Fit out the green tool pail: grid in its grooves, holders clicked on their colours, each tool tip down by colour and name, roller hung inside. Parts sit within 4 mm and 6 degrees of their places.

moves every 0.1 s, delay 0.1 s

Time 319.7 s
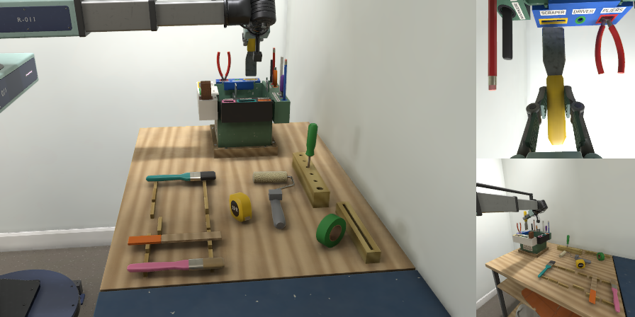C522 R512560631490550586401500488024e493532579

R498506500
R499506500
R500507500
R500507500
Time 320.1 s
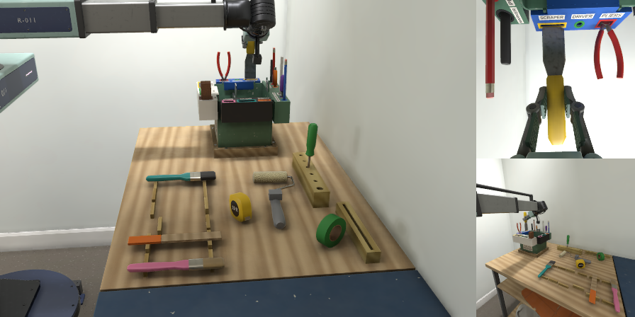C522 R511562631489550586401500487024e493533580

R500507500
R500507500
R500508500
R500500500
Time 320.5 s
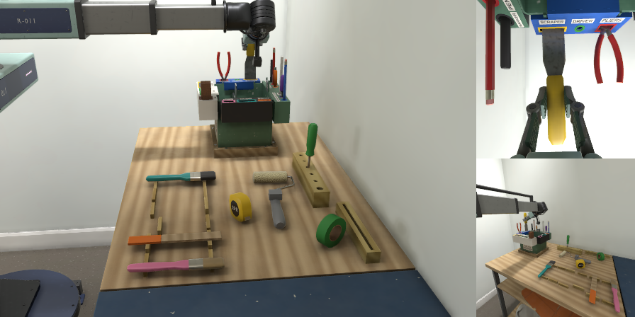C522 R511563631489549586401500487024e493535579

hold
hold
hold
R500500500
hold
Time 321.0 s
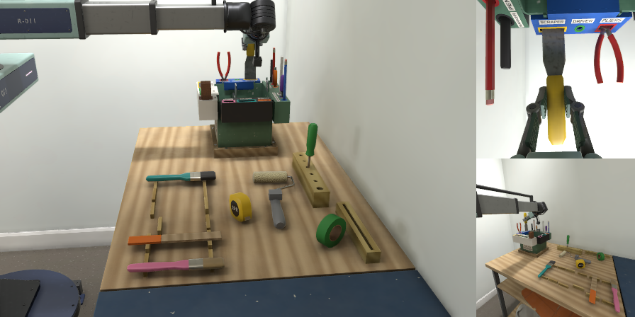C522 R511563631489550586401500487024e493535579

R500499500
R500495500
R500492500
R500490500
R500492500
hold
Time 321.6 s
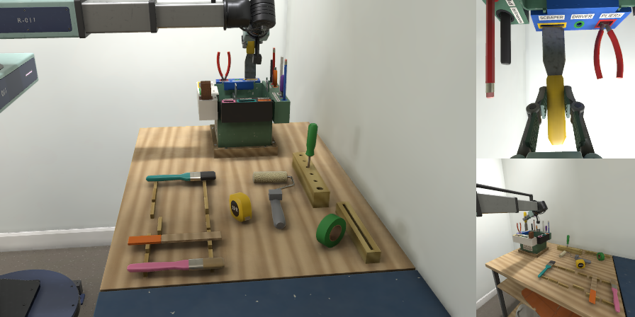C522 R511561631489550586401500487024e493532580

hold
hold
hold
R501501500
R502503500
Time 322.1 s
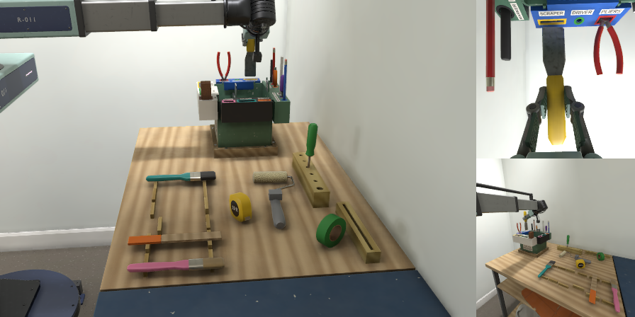C522 R511560631489550586401500487024e493532579

R502505500
R501507500
R500507500
R500507500
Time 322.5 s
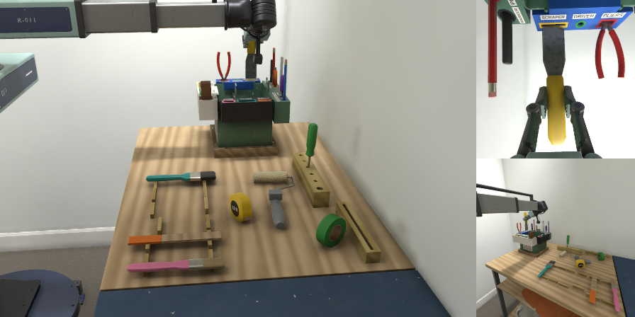C522 R512562631489550586401500487024e493533579

R500507500
R500507500
R500508500
R500500500
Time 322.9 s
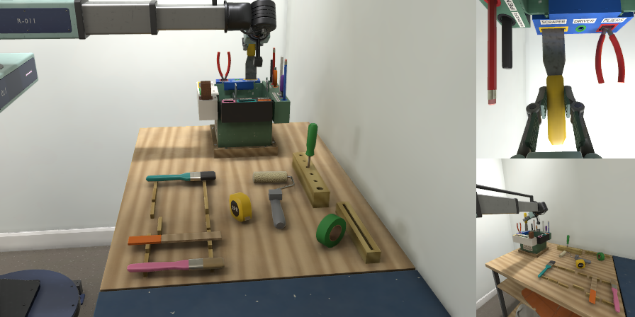C522 R512563631489549586401500487024e493535579

hold
hold
hold
hold
hold
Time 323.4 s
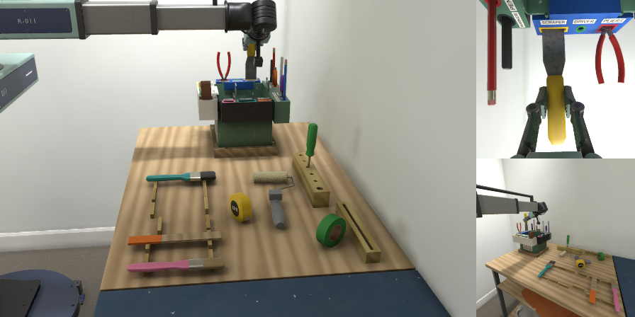C522 R512563631488550586401500486024e493535580

R500500500
R500502500500502501500
R499504500
R499506500
R500500500500500500500
R500500501500501501500
hold
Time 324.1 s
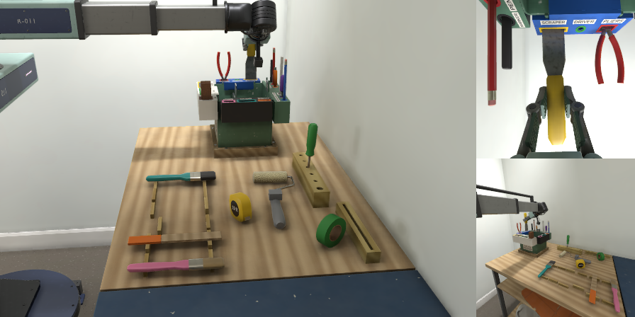C522 R512563631488549586401500486024e494535579

R500500500500501500500
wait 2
R499500500500502500500
hold
R498499501
R498499501500502501500
R498500501
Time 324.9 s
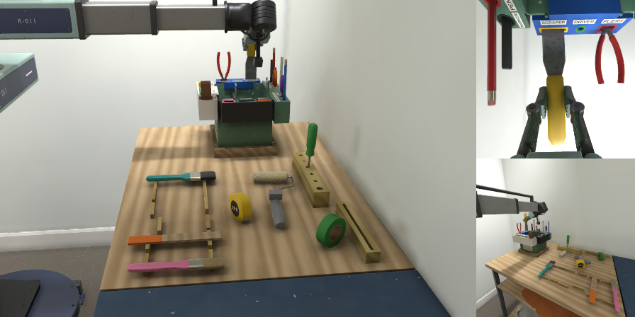C522 R512563631488550586401500486024e493535580

R498501500
R498504500
R498506500
R500500500500501500500
R499500501500502501500
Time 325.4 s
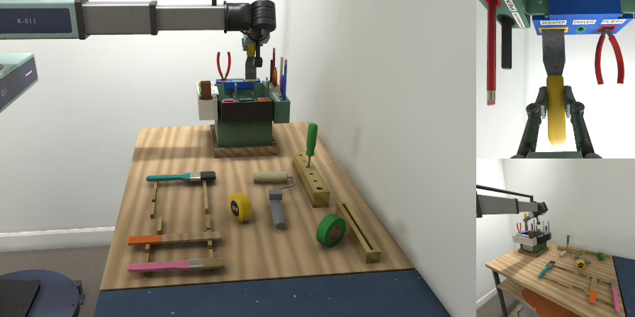C522 R511563631489549586401501486024e493535579

hold
hold
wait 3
R499499501500501502500
R499499501500498502500
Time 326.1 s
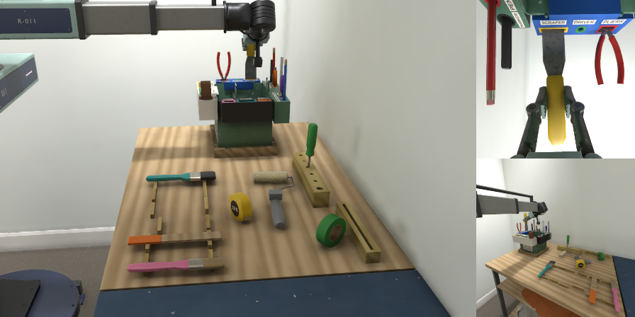C522 R511563631489550586401501487024e493535580

hold
R499501500501498501500
R499503500
R499506500
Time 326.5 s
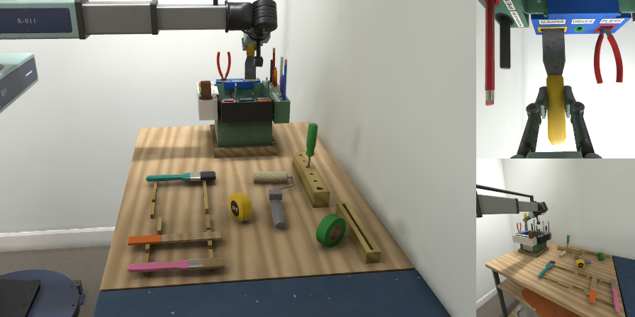C522 R511563631487549586401500485024e494535580

R499508501
R499508501
R499507501
R499507501
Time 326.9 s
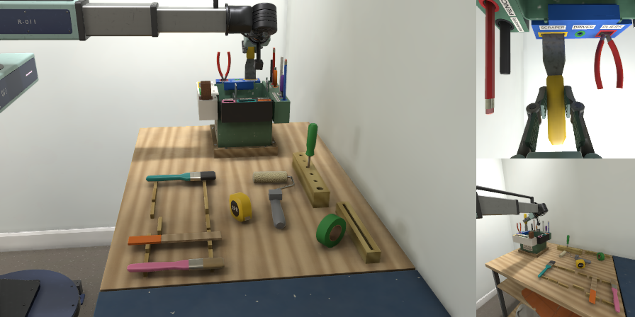C522 R511566631487549586401500485024e494537580

R499507501
R499507501
R499507501
R499508501
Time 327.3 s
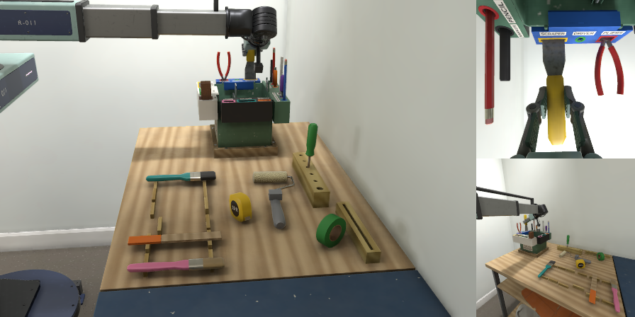C522 R511568631487549586401500485024e494539580

R499508501
R499508501
R499507501
R499507501
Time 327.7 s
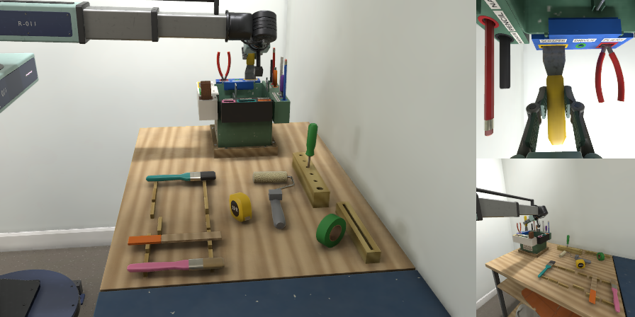C522 R511571631487549586401500485024e494542580

R499507501
R499507501
R499507501
R499507501
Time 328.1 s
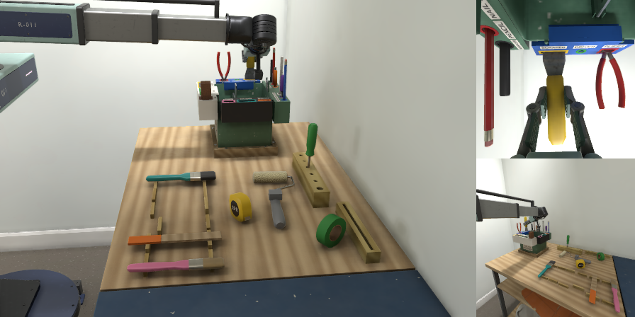C522 R511573631487549586401500485024e494544580

R499508501
R499507501
hold
hold
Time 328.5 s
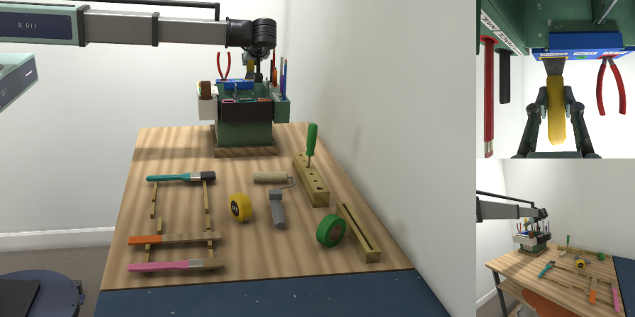C522 R511575631487549586401500485024e494546580

R499501501
R499499501
hold
R499499501500499501512
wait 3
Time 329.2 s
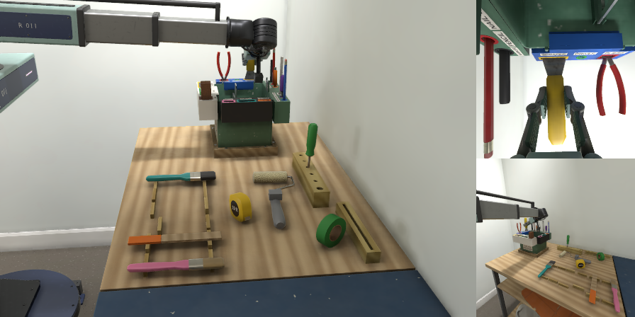C522 R511575631486550586401499484035e494545580

R501500498
R502497493
R503492485500500499500
R504487475499499498500
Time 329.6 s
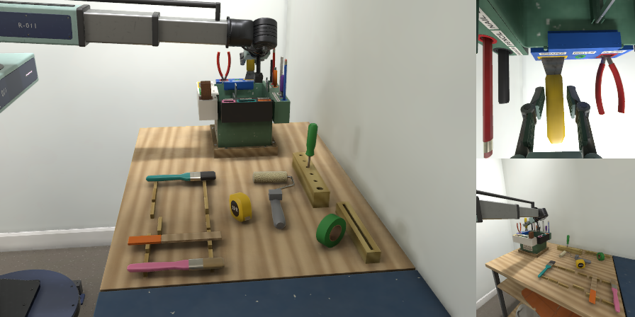C522 R511574630485549586401499484036e495544578

R505485465498497496500
R505487453493491490500
R506490444489486483500
R506492437486482478500
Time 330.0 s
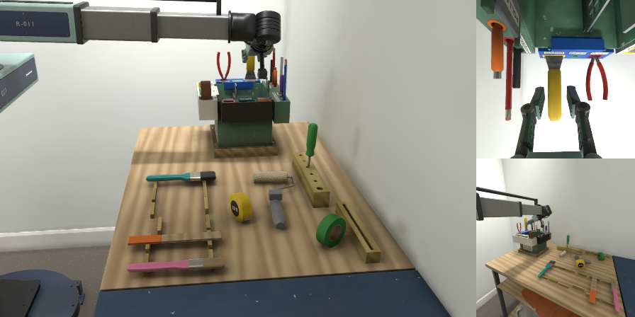C522 R513570619485553584402504480036e496539571

R506493433484480475500
R508495431483478475500
R510496431483477476500
R515501432483476478500
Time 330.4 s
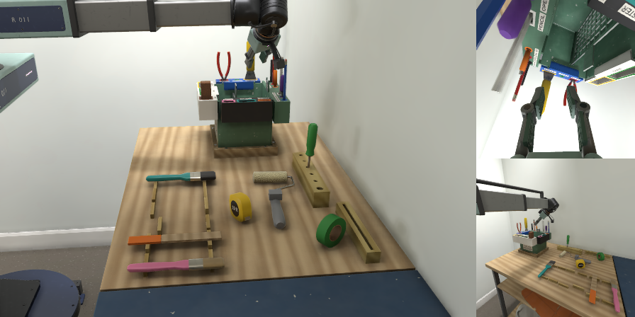C522 R515567592485574566417527451036e499525555

R520505433482474479503
R527511435482473481500
R532515437482472483500
R538520439481471486500
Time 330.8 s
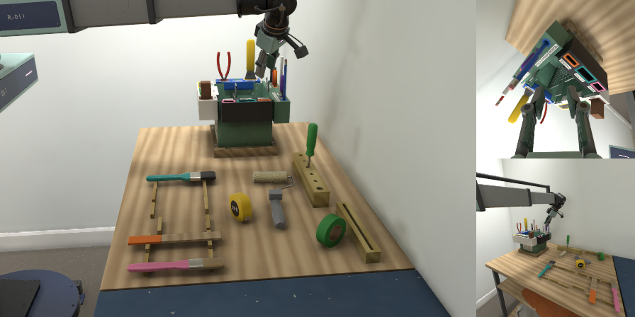C522 R521569571488587547441532426039e503521547

R541524442481470488500
R544526444480470490500
R544527446481471491500
R541525452483474492500
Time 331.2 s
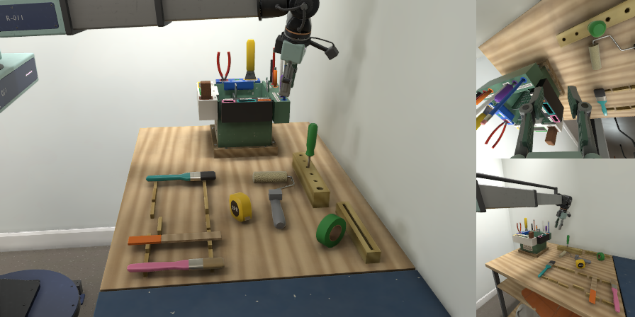C522 R537577548490598519480517403039e519524539

R535523461485478493500
R523520474490485495500
R512518487494492497500
R505513495
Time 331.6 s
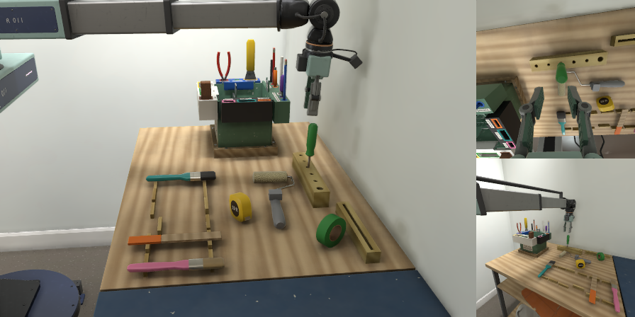C522 R547584535495600502504503400039e526528537

hold
hold
R500500501
hold
R500501501
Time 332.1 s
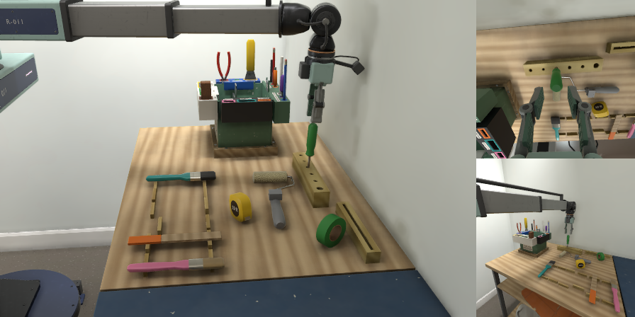C522 R549588534496600500507500400039e526531537

R500506500500499500500
R500514500
R499522499
R499527499500499500500
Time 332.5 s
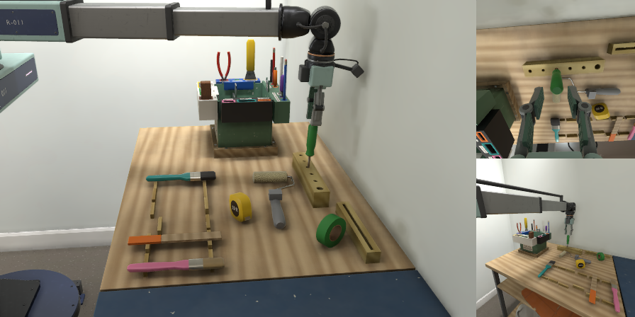C522 R549592534496600500508500400039e526535537

R499526499499498500500
R500521500
R500512500
R500505500500500500461
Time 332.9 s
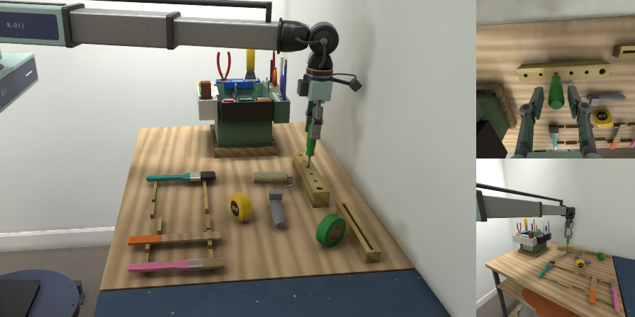C522 R548599534496600499509500400039e526541537

hold
hold
hold
hold
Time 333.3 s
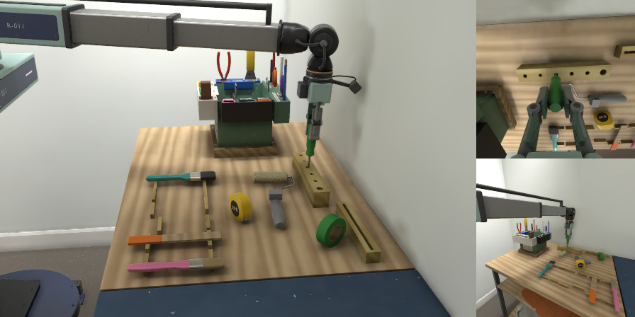C522 R548600534496600499509500400022e526542537

hold
R500499500
R500492500
R500483500
R500472500
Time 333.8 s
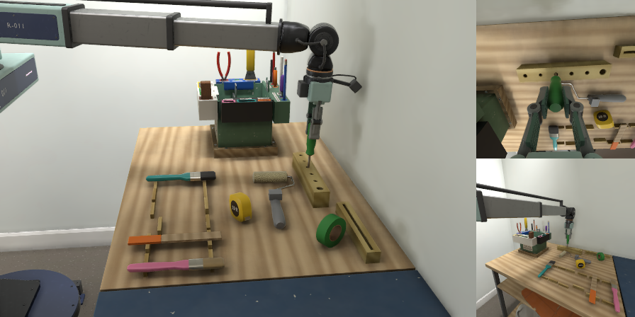C522 R548597534496600499509500400022e526540537

R498464502
R490457508
R481453514500500499500
R471448520
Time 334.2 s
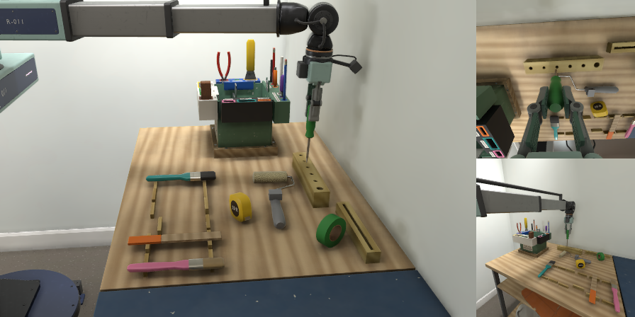C522 R546583536496600499509500400022e523527540

R464445524
R461444529
R460446534
R462452542501500500500
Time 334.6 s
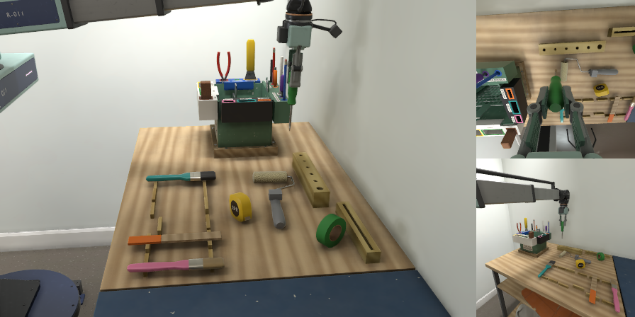C522 R532563546497600499509499400022e509510549

R463459549
R466469557500500499500
R470478563
R473488569
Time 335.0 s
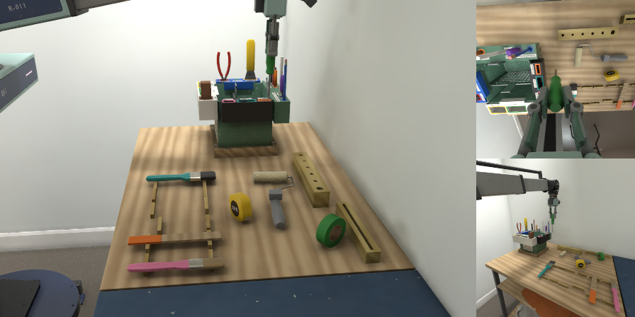C522 R520551565498600499509499400022e497499566

R477494571501500500500
R478499572
R479500572501500499500
R479500573
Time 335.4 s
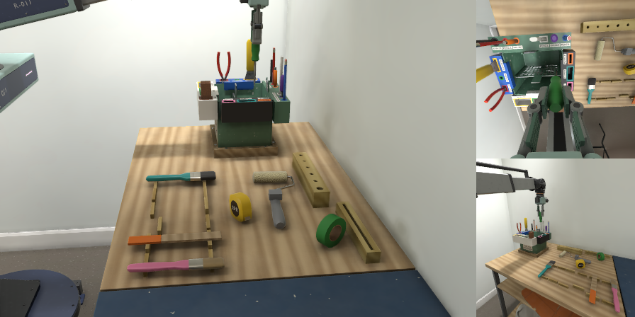C522 R512549591499600499509500400022e488498588

R479500573
R479500572
R480501569
R482503561501500499500
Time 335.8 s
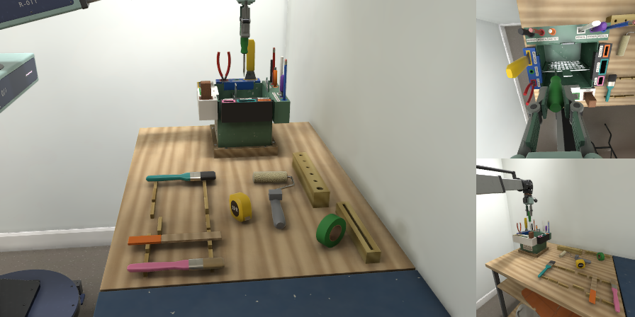C522 R504549617499600499509499400022e481498610

R485507550
R491512531
R496515514
R499511504
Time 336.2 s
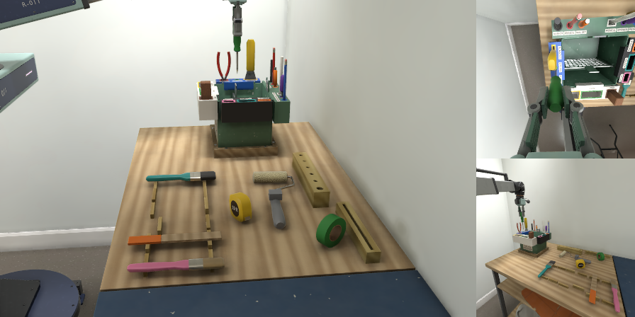C522 R500553630500600500509500400022e477501622

hold
R500501500
hold
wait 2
R500505499
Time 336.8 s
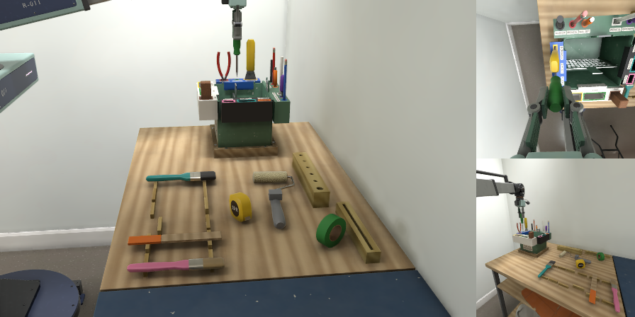C522 R500554630500600500509500400022e477502622

R500510498
R500516498
R500519499
R500524499
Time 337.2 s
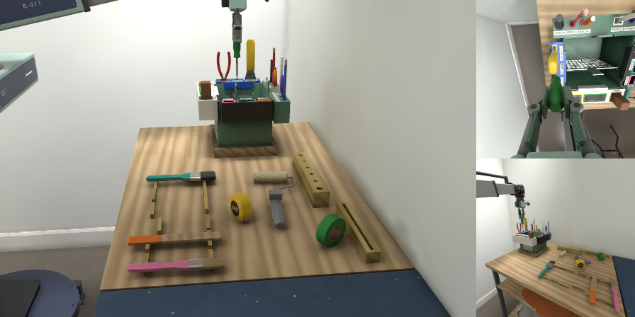C522 R500558630500600500509500400022e477507621

R500527500
R500527500
R500522500
R500513500
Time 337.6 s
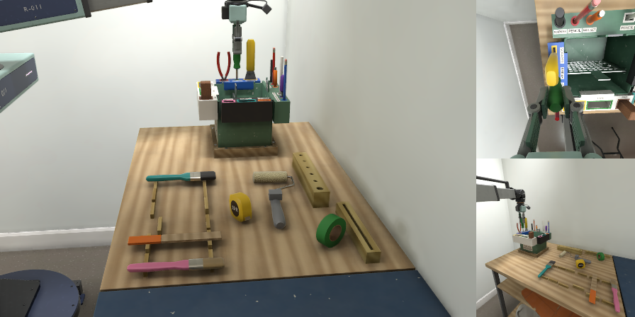C522 R500568630500600500509500400022e477514621

R500506500
hold
hold
R500500500500500500511
hold
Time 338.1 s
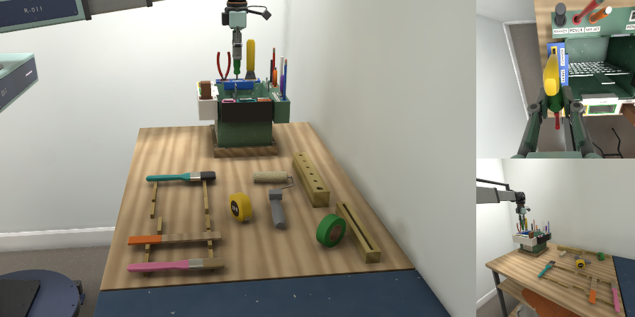C522 R500570630500600500509500400022e477516621

hold
hold
hold
hold
R500496500
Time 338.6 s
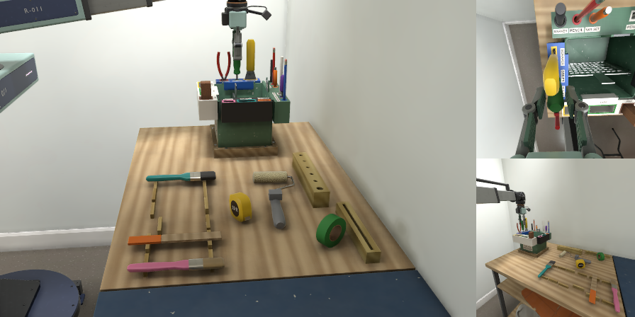C522 R500570630500600500509500400033e477516621

R500489500
R499479499
R498469498
R490465492500500499500
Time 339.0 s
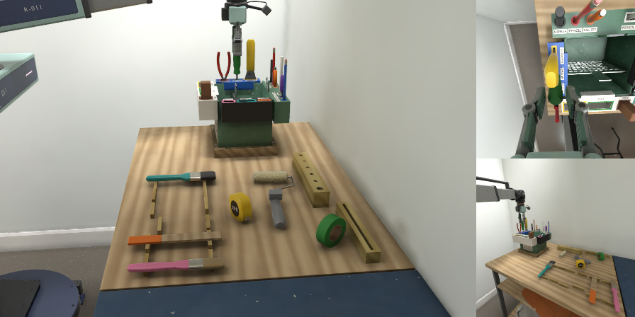C522 R500565630500600500509500400033e477513621

R476467482500500497500
R462472471500499495500
R452475462501499494500
R449483455501500494500
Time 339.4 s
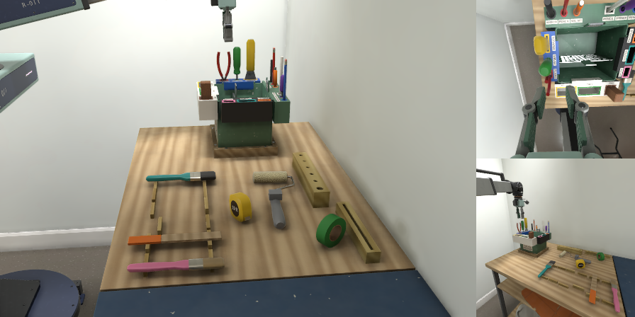C522 R491554623504600501510500400033e468503616

R451495449501500494500
R460511445500500494500
R470527443500500494500
R478539443500500495500
